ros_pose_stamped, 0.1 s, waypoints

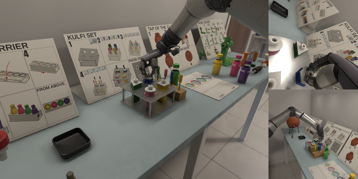R 522 -410 109, 0 1 -100, 98 18 0, 9, tips 13 26 104, 20 46 105, 6 49 105, -9 36 47. Base. Camera 382 286 399, 25 -85 -46, -96 -29 2
pose: {position: {x: 0.5222, y: -0.4099, z: 0.1088}, orientation: {x: -0.639, y: -0.770, z: -0.006, w: 0.003}}
gripper: {position: 0.0094}
thumb: {thumb_x: 0.0128, thumb_y: 0.0256, thumb_z: 0.1039}
index: {index_x: 0.0204, index_y: 0.0460, index_z: 0.1050}
middle: {middle_x: 0.0057, middle_y: 0.0493, middle_z: 0.1048}
ring: {ring_x: -0.0087, ring_y: 0.0362, ring_z: 0.0468}
base: {forward: 0.0000, left: 0.0000, turn_left: 0.000}

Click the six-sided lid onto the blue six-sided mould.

pose: {position: {x: 0.5214, y: -0.4094, z: 0.0939}, orientation: {x: -0.639, y: -0.769, z: -0.004, w: 0.005}}
gripper: {position: 0.0000}
thumb: {thumb_x: 0.0138, thumb_y: 0.0359, thumb_z: 0.1009}
index: {index_x: 0.0192, index_y: 0.0420, index_z: 0.1041}
middle: {middle_x: 0.0046, middle_y: 0.0444, middle_z: 0.1021}
ring: {ring_x: -0.0087, ring_y: 0.0354, ring_z: 0.0474}
base: {forward: 0.0000, left: 0.0006, turn_left: 0.000}
